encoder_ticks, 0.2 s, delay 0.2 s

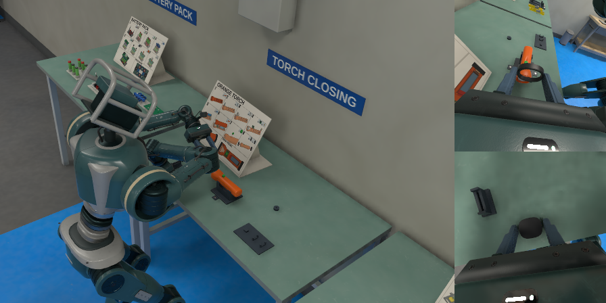R joints 84 -16 -108 90 -119 84 -65, 361 150 17, 42 -2 -91, -5 -100 0, 52. L joints 49 37 -43 86 -67 72 -58, 504 77 150, -4 -91 -42, -100 1 8, 52. Torso joints 351. Base. Camera -531 -1260 1339, 53 62 -58, 78 -62 5
3004,1867,825,3069,693,3002,1306,52,2610,2467,1561,3030,1285,2864,1390,52,351,0,0,2048

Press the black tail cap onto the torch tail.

3004,1867,825,3069,693,3003,1306,32,2610,2467,1561,3030,1285,2864,1390,39,351,0,0,2048
